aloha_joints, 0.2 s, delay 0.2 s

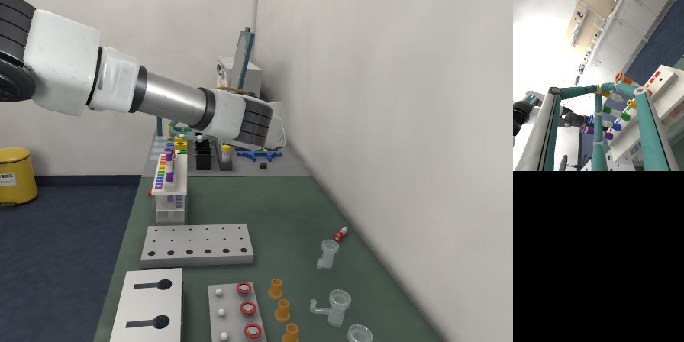R joints 44 65 -58 49 -23 105 -114, 494 -392 248, -1 99 -15, -1 -15 -99, 9, tips 0 -7 198, 11 6 199, -11 6 199. Torso joints 401. Base. Camera -460 -444 541, 89 -19 -40, -18 -98 8
[0.774, 1.136, -1.015, 0.862, -0.395, 1.841, -1.988, 0.05, 0.000, -0.007, 0.198, 0.011, 0.006, 0.199, -0.011, 0.006, 0.199, 0.401, 0.000, 0.000, 0.000]

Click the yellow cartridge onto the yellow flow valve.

[0.764, 1.117, -1.017, 0.835, -0.396, 1.845, -2.009, 0.00, 0.000, 0.001, 0.195, -0.007, -0.001, 0.192, 0.007, -0.002, 0.192, 0.401, 0.000, 0.000, 0.000]
